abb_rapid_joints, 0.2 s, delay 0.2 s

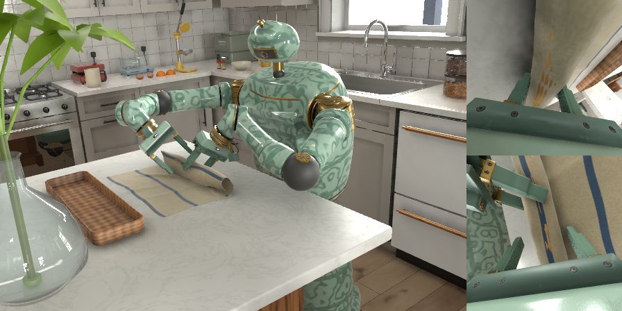R joints 103 27 -83 81 -88 113 -62, 489 -54 49, -50 43 -75, 83 0 -55, 79. L joints 89 33 -70 132 85 -98 27, 477 17 37, 49 -45 -75, 84 1 54, 48. Torso joints 211. Base. Camera 1074 1155 514, -52 -79 -33, -83 56 -5
T_ROB_R: MoveAbsJ [103.5,26.8,-82.7,80.6,-87.5,112.6,-61.9], vmax, fine, tool0;
T_ROB_R: g_MoveTo 78.8;
T_ROB_L: MoveAbsJ [88.9,32.5,-70.0,131.9,84.8,-97.9,26.6], vmax, fine, tool0;
T_ROB_L: g_MoveTo 48.2;
Set_torso [210.6];
Set_base [0.0,0.0,0.0];

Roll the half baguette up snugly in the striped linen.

T_ROB_R: MoveAbsJ [106.1,39.4,-78.7,112.0,-105.6,90.6,-44.0], vmax, fine, tool0;
T_ROB_R: g_MoveTo 73.8;
T_ROB_L: MoveAbsJ [93.8,29.7,-68.5,111.7,117.7,-98.5,19.5], vmax, fine, tool0;
T_ROB_L: g_MoveTo 42.4;
Set_torso [208.7];
Set_base [-0.1,0.1,0.0];
